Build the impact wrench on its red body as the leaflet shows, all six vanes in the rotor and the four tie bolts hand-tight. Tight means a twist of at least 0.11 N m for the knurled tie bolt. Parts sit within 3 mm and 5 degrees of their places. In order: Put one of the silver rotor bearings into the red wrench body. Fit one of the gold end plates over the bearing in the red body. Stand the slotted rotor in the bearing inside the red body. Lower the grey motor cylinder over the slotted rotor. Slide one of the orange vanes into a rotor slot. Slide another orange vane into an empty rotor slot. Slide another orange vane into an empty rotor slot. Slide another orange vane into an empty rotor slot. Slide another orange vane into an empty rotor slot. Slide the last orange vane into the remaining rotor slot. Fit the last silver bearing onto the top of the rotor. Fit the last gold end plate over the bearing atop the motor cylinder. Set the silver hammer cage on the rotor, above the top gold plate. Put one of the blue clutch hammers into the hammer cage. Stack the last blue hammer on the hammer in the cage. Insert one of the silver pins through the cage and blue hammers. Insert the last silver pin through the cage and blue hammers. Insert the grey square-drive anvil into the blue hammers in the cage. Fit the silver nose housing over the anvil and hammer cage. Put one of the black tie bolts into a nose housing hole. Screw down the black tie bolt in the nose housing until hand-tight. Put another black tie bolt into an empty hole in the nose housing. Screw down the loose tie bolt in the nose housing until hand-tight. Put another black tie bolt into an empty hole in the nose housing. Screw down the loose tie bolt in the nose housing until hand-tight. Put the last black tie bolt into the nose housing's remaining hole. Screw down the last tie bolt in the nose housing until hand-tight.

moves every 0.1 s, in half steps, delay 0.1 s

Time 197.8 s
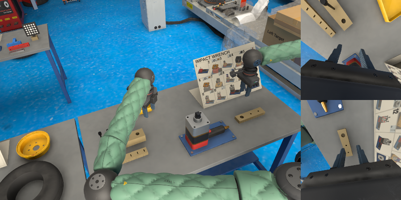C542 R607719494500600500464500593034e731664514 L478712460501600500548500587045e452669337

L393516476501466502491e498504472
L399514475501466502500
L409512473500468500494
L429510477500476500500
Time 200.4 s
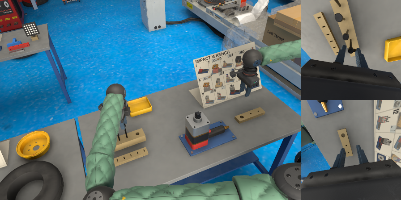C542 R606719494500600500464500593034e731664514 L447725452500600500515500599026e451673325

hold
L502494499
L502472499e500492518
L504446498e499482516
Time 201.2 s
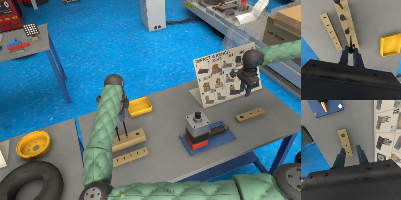C542 R607719494500600500464500593034e731664514 L448709452500600500515500599015e451667326

L563410503
L581426503
L594436506e501480535
L598448506
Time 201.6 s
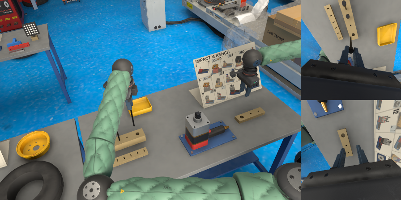C542 R607719494500600500464500593034e731664514 L462692454500600500515500599015e451663329

L605456507
L610464507
L610468507
L612474506
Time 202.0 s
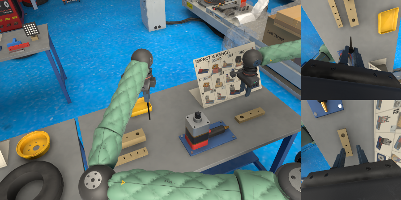C542 R607719494500600500464500593034e731664514 L483684455500600500515500599015e451659335

L609478505e506476555
Re490504503 L612478506e508458554
L609480505e511468559
Re492508502 L609482505e514488566
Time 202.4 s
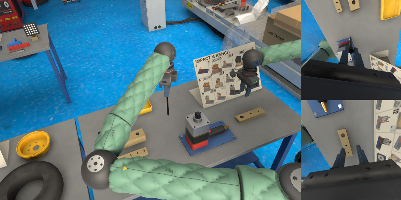C542 R607719494500600500464500593034e731664514 L506680457499600500515500599015e452654345

L610484507e517492572
L612490506e522496578
Re495500503 L605488507
L599498503
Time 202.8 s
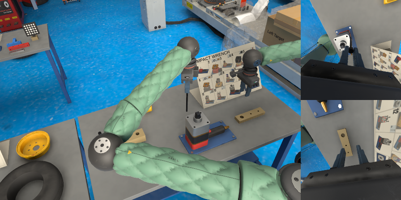C542 R607719494500600500464500593034e731665514 L529678458500600500515500599015e456651358

L574504502
L547518500
L520510499
L505502497
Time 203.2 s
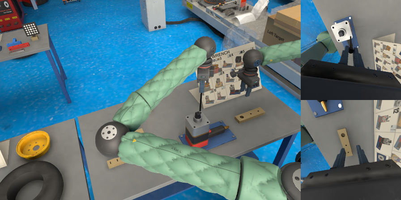C542 R607719494500600500464500593034e731664514 L543680460500600500515500599015e459650369

hold
hold
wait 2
L497498495
hold
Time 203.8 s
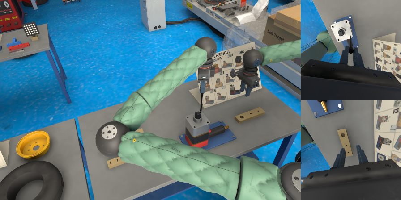C542 R607719494500600500464500593034e731664514 L544680460500600500515500599015e459650370

L497498495
hold
hold
hold
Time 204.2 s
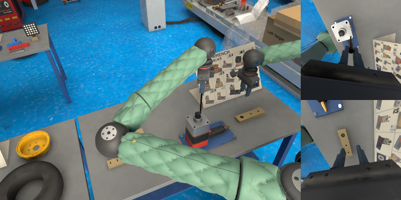C542 R607719494500600500464500593034e731664514 L543680459500600500515500599015e459650369

L499504498
L499512498502500499500
L501516497
L501514497
L501516497500498500500
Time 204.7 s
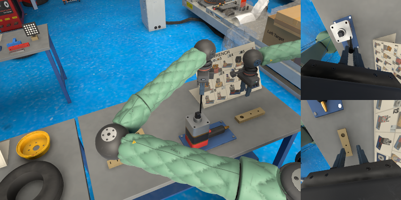C542 R607719494500600500464500593034e731664514 L543683459500600500515500599015e459652369

L500522496500492500500
L500530496500484500500
L499538498500478500500
L499546498500470500500
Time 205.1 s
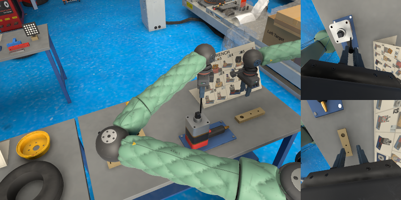C542 R607719494500600500464500593034e731664514 L543688459500600500509500600015e459654368

L501552497500466500500
L501554497500464500500
L500556496500464500500
L500552496502464499500
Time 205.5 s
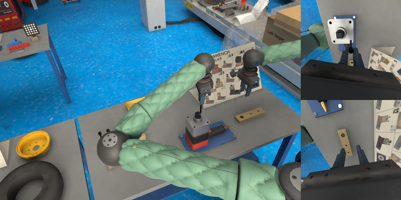C542 R607719494500600500464500593034e731664514 L543699459500600500486500599015e458660368

L501550497502466499500
L499540498500474500500
L499532498500480500500
L501522497500488500500
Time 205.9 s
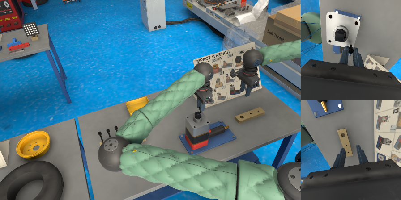C542 R607719494500600500464500593034e731664514 L543710459500600500463500593015e458666367

L501514497501498502500
L501508497501514502500
L501500497500534500500e498498501
L499500498500566500500
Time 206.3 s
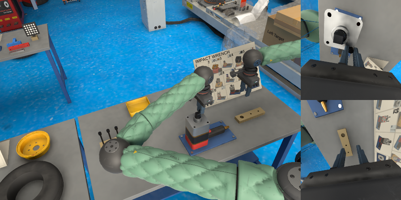C542 R607719494500600500464500593034e731664514 L543714459500600500462500592015e459668366

L499500498500594500500
L499500498500608500500e502500504
L499500498500612500500
L499500498500612500500
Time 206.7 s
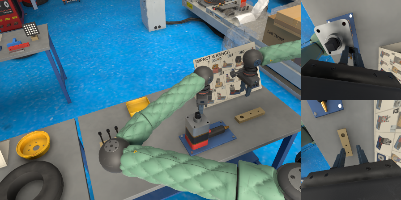C542 R607719494500600500464500593034e731664514 L543714459500600500520500598015e458667366

L499500498501610502500e503502505
L499500498501610502500
L499500498501612502500e503498505
L499500498500612500500
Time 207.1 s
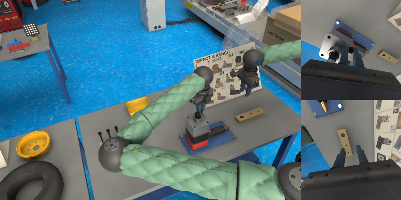C542 R607719494500600500464500593034e731664514 L543714459500600500584500554015e458666366

L499500498500610500500e503498505
L499500498501608502500
L501500497501610502500
L501500497501610502500e503500507
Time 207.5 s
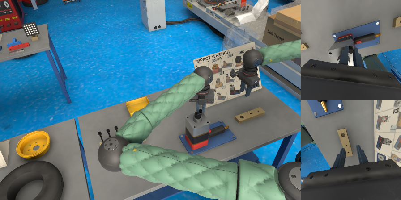C542 R607719494500600500464500593034e731664514 L543714459500600500597500477015e458665366

L501500497501612502500
L501500497500610500500e499498503
L501500497501610502500
L501500497501608502500
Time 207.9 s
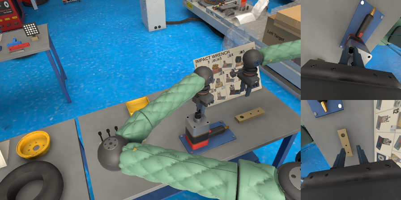C542 R607719494500600500464500593034e731664514 L543714459500600500551500414015e458664366

L501500497500612500500e503498505
L501500497500610500500
L501500497501610502500
L501500497501610502500e503504505
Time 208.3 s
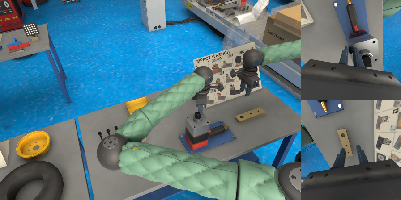C542 R607719494500600500464500593034e731664514 L543714459500600500474500403015e458662366

L501500497500610500500
L501500497500608500500e503502505
L501500497500610500500
L501500497500608500500e503502505
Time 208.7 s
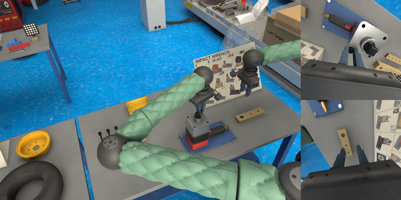C542 R607719494500600500464500593034e731664514 L543714459500600500412500452015e458662366

L501500497501610502500
L501500497501610502500
L501500497500602500500e503502505
L501500497500564500500
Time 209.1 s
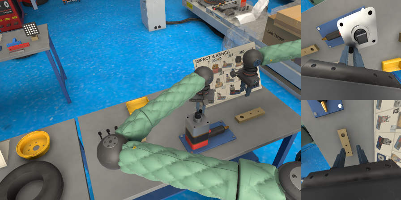C542 R607719494500600500464500593034e731664514 L543714459500600501404500529015e458662366

hold
L501500497500504500500
hold
hold
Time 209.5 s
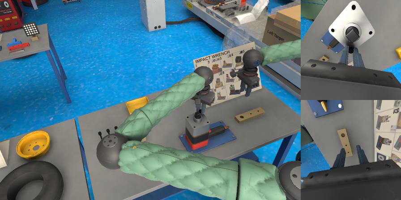C542 R607719494500600500464500593034e731663514 L543714459500600501417500555015e458661366

L501500497500486500514
L501498497500470500507
L501498497500440500500
L501498497500412500500
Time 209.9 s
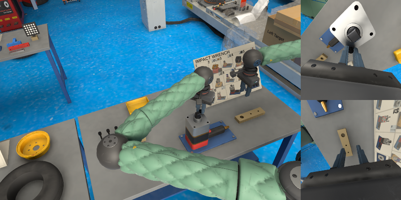C542 R607719494500600500464500593034e731663514 L543714459500600501412500547020e458661366

L498496496500396500500e503504505
L498496496500394500500
L499496498500394500500
L501498497502396499500e502510504
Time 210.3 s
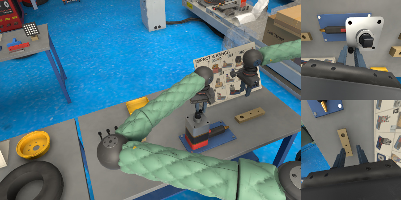C542 R607719494500600500464500593034e731663514 L543714459500600500402500479022e458662366

L501498497502392499500
L501498497499396498500
L501498497499394498500e503510505
L499498498500396500500
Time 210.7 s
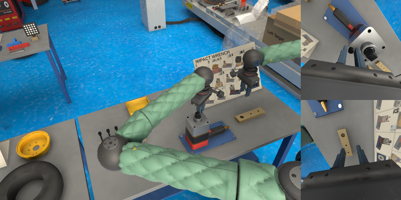C542 R607719494500600500464500593034e731663514 L543714459500600500445500417022e458664366

L499498498500394500500
L501500497500396500500e503508507
L500498496500396500500
L500498496500396500500
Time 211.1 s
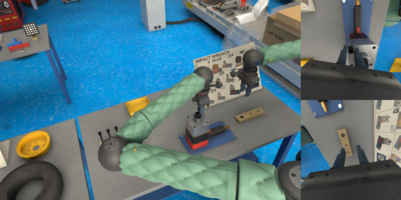C542 R607719494500600500464500593034e731663514 L543714459500600500519500402022e458665366

L499498498500394500500e503512505
L499498498500394500500
L499498498500394500500e503508505
L501498497502394499500
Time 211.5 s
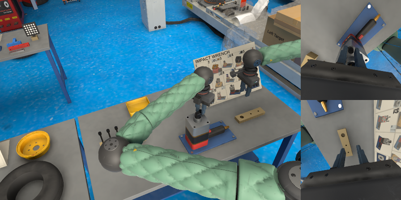C542 R607719494500600500464500593034e731663514 L543714459500600500581500442022e458666366

L501498497502394499500e501508502
L501498497499396498500
L499498498499392498500
L499498498500392500500e502510504
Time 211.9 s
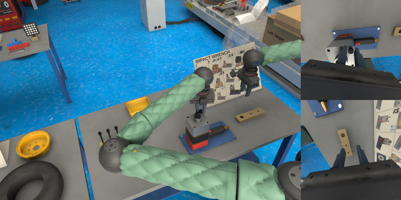C542 R607719494500600500464500593034e731664514 L543714459500600500599500515022e458667366

L500498496500396500500
L501498497500396500500
L501498497500394500500e503508505
L499498498500396500497
